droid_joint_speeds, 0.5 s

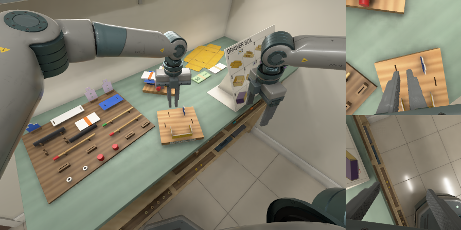R joints 110 72 -112 129 -93 94 -29, 444 -435 125, -2 -21 -98, -100 9 0, 100. L joints 100 -5 -109 75 -75 74 67, 602 -141 87, 0 0 -100, -16 -99 0, 15. Torso joints 654. Base. Camera 131 -23 576, 63 -16 -76, -24 -97 0

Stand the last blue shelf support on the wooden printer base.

[0.00, 0.01, 0.00, 0.00, 0.00, 0.00, -0.01, 0.22, 0.06, 0.51, -0.04, 0.42, -0.09, -0.03, -0.43, 0.85, 0.000, 0.000, 0.000, 0.000]
